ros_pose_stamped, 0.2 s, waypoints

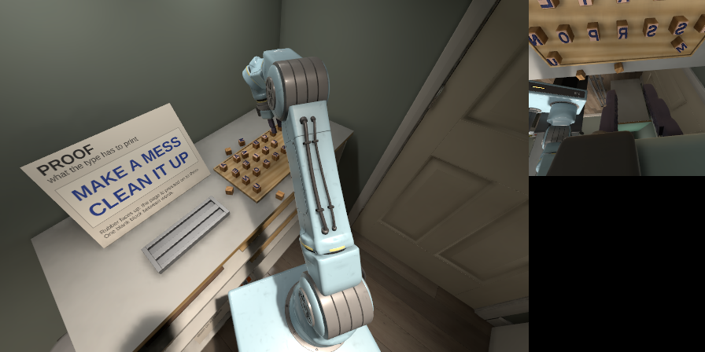R 606 -75 181, -27 -22 -94, 64 -77 0, 34. Head -18 49. Camera 14 161 645, 63 -21 -75, -31 -95 0
pose: {position: {x: 0.6057, y: -0.0755, z: 0.1806}, orientation: {x: 0.926, y: 0.334, z: -0.164, w: 0.058}}
gripper: {position: 0.0340}
head: {pan: -0.320, tilt: 0.851}

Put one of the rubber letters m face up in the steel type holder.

pose: {position: {x: 0.6136, y: -0.1041, z: 0.1603}, orientation: {x: 0.960, y: 0.245, z: -0.131, w: 0.033}}
